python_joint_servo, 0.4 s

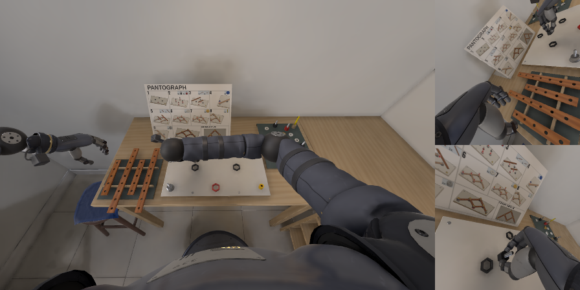R joints 61 4 -86 95 30 -115 118, 477 28 97, 0 -1 -100, 78 -62 0, 7, tips 15 31 124, 15 61 125, 7 45 63, -10 42 56, -22 42 51. L joints 65 81 -77 95 108 -48 -39, 502 414 153, 0 0 -100, -74 67 0, 42, tips 15 -18 124, 21 -75 125, 4 -75 125, -12 -76 122, -28 -78 109. Torso joints 737. Base. Head -9 53. Camera 124 -10 640, 60 -9 -80, -15 -99 0
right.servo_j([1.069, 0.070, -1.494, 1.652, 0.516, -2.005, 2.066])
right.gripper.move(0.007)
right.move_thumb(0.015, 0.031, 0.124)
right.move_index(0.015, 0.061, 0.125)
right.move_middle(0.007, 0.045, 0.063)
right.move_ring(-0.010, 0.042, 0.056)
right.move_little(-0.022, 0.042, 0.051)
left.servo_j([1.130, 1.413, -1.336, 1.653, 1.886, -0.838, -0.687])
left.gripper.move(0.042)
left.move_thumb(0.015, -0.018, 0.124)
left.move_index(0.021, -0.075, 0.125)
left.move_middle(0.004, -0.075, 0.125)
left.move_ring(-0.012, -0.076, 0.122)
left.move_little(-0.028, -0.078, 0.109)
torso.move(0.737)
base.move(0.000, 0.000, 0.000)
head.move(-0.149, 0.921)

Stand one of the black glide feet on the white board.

right.servo_j([1.116, 0.041, -1.567, 1.626, 0.581, -1.968, 2.133])
right.gripper.move(0.000)
right.move_thumb(0.017, 0.050, 0.118)
right.move_index(0.018, 0.042, 0.118)
right.move_ring(-0.010, 0.041, 0.057)
right.move_little(-0.021, 0.042, 0.051)
left.servo_j([1.129, 1.413, -1.337, 1.652, 1.888, -0.836, -0.689])
left.move_index(0.021, -0.076, 0.126)
base.move(0.000, 0.000, 0.001)
